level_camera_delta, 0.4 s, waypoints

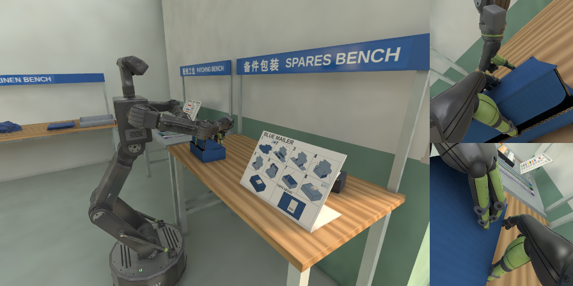R 16 473 1436, -5 100 5, -37 -6 93, 96, tips 15 -12 123, 24 104 124, 7 106 126, -10 40 66, -21 39 59. L -89 436 1386, 16 98 8, -89 18 -42, 96, tips 14 10 124, 21 -105 124, 4 -107 125, -12 -103 121, -27 -99 105. Base. Camera 543, -1 31 95, 100 3 0

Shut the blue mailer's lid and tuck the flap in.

R499500500500499500500t501500500i500493502m500500500r500500499l500500500 L501506502496500507489t499495502i500506502m500504501r500502500l500499500 B500500500
